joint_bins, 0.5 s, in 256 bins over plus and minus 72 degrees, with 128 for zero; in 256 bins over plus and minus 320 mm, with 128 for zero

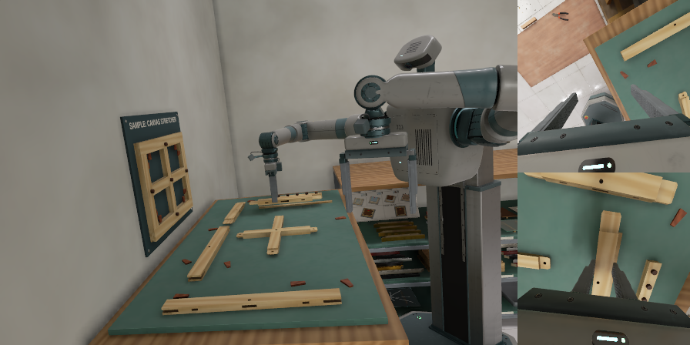R joints 78 85 -78 120 89 -90 69, 441 -498 903, 0 0 -100, -56 -83 0, 39. L joints 111 48 -99 97 -75 95 -95, 609 309 1055, 0 0 -100, 60 -80 0, 128. Torso joints 656. Base. Camera 1216 934 1314, -44 -88 -17, -88 46 -12

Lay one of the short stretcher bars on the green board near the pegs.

124 127 126 128 125 133 130 58 128 128 128 128 128 128 128 255 128 128 128 128
